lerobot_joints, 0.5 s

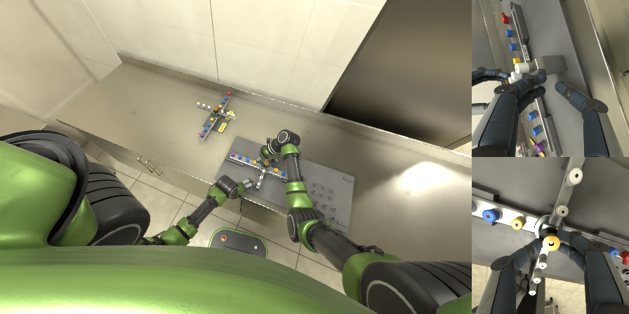R joints -15 16 78 37 -93 91, 538 -42 103, 2 -5 -100, 26 -96 5, 21, tips 0 -20 146, 12 19 147, -12 19 147. L joints -26 -18 103 4 -73 -19, 405 16 65, 56 -55 -62, -44 43 -79, 13, tips 0 16 145, 12 -14 146, -12 -14 146. Torso joints 824. Base. Camera 96 16 941, 46 12 -88, 24 -97 0
{"right_j1.pos": -14.5, "right_j2.pos": 16.1, "right_j3.pos": 77.6, "right_j4.pos": 36.9, "right_j5.pos": -92.9, "right_j6.pos": 91.1, "right_grip.pos": 17, "right_thumb_x.pos": 0.0, "right_thumb_y.pos": -19.6, "right_thumb_z.pos": 145.8, "right_index_x.pos": 11.5, "right_index_y.pos": 18.6, "right_index_z.pos": 147.4, "right_middle_x.pos": -11.5, "right_middle_y.pos": 18.6, "right_middle_z.pos": 146.9, "left_j1.pos": -26.2, "left_j2.pos": -18.4, "left_j3.pos": 103.0, "left_j4.pos": 3.8, "left_j5.pos": -73.1, "left_j6.pos": -19.1, "left_grip.pos": 10, "left_thumb_x.pos": 0.0, "left_thumb_y.pos": 15.9, "left_thumb_z.pos": 145.1, "left_index_x.pos": 11.5, "left_index_y.pos": -14.4, "left_index_z.pos": 146.5, "left_middle_x.pos": -11.5, "left_middle_y.pos": -14.4, "left_middle_z.pos": 146.5, "t1.pos": 824.0, "forward.pos": 0.0, "left.pos": 0.0, "turn_left.pos": 0.0}

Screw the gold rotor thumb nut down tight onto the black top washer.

{"right_j1.pos": -14.6, "right_j2.pos": 19.0, "right_j3.pos": 73.3, "right_j4.pos": 36.4, "right_j5.pos": -101.0, "right_j6.pos": 78.8, "right_grip.pos": 1, "right_thumb_x.pos": 0.0, "right_thumb_y.pos": -3.1, "right_thumb_z.pos": 139.8, "right_index_x.pos": 11.5, "right_index_y.pos": 4.0, "right_index_z.pos": 142.8, "right_middle_x.pos": -11.5, "right_middle_y.pos": 5.5, "right_middle_z.pos": 142.6, "left_j1.pos": -26.2, "left_j2.pos": -18.5, "left_j3.pos": 103.1, "left_j4.pos": 3.8, "left_j5.pos": -73.1, "left_j6.pos": -19.1, "left_grip.pos": 11, "left_thumb_x.pos": 0.0, "left_thumb_y.pos": 16.1, "left_thumb_z.pos": 145.1, "left_index_x.pos": 11.5, "left_index_y.pos": -14.8, "left_index_z.pos": 146.6, "left_middle_x.pos": -11.5, "left_middle_y.pos": -14.8, "left_middle_z.pos": 146.6, "t1.pos": 824.0, "forward.pos": 0.0, "left.pos": 0.0, "turn_left.pos": 0.0}
